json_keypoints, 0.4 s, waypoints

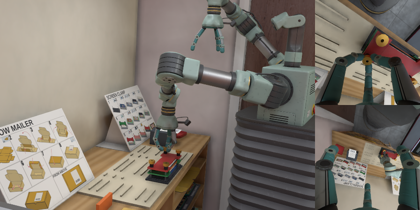R 381 2 512, 0 0 -100, 0 100 0, 142, tips 0 -82 147, 71 41 147, -71 41 147. L 452 231 87, 1 1 -100, -96 29 -1, 18, tips 0 17 146, 15 -9 146, -15 -5 145. Base. Camera -282 1517 577, 51 -84 -20, -85 -53 6
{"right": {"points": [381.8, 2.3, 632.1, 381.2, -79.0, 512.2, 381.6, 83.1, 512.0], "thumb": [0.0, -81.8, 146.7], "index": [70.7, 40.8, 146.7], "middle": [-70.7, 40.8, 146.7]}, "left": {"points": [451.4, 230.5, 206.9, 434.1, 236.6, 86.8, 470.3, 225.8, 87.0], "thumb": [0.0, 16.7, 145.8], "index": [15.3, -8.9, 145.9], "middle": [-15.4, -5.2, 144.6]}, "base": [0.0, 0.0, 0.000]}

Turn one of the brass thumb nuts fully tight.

{"right": {"points": [381.9, 1.4, 632.0, 381.3, -79.6, 512.0, 381.7, 82.5, 512.0]}, "left": {"points": [451.9, 228.7, 207.4, 441.9, 233.1, 87.4, 463.4, 225.4, 87.5], "thumb": [-1.0, 1.6, 137.8], "index": [0.3, 14.2, 131.9], "middle": [11.6, -8.3, 131.6]}, "base": [0.0, 0.1, 0.000]}
